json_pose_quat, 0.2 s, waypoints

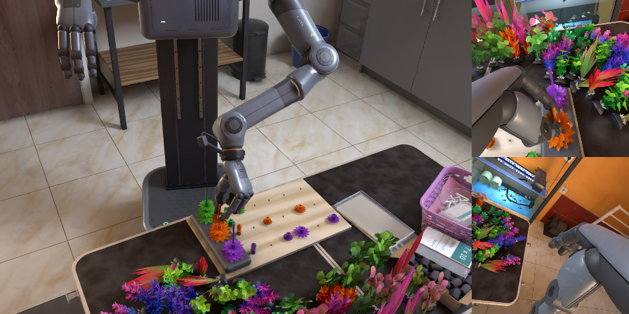R 500 -234 514, 0 0 -100, 100 0 0, 96, tips 17 -13 122, 29 106 123, 6 107 125, -18 107 121. L 570 37 113, 15 -43 -89, -81 -57 14, 1, tips 16 -33 123, 24 -57 125, 6 -45 68, -13 -42 61. Camera 1417 -81 929, -79 14 -60, 15 99 3
{"right": {"position": [0.500, -0.234, 0.514], "rotation": [0.000, -0.707, -0.707, 0.000], "gripper": 0.096, "thumb": [0.017, -0.013, 0.122], "index": [0.029, 0.106, 0.123], "middle": [0.006, 0.107, 0.125], "ring": [-0.018, 0.107, 0.121]}, "left": {"position": [0.570, 0.037, 0.113], "rotation": [0.164, 0.868, -0.437, 0.171], "gripper": 0.001, "thumb": [0.016, -0.033, 0.123], "index": [0.024, -0.057, 0.125], "middle": [0.006, -0.045, 0.068], "ring": [-0.013, -0.042, 0.061]}}

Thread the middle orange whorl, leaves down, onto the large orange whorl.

{"right": {"position": [0.500, -0.234, 0.515]}, "left": {"position": [0.570, 0.037, 0.100], "rotation": [0.164, 0.868, -0.436, 0.172], "gripper": 0.000, "thumb": [0.018, -0.035, 0.123], "index": [0.024, -0.055, 0.125], "middle": [0.006, -0.044, 0.068]}}
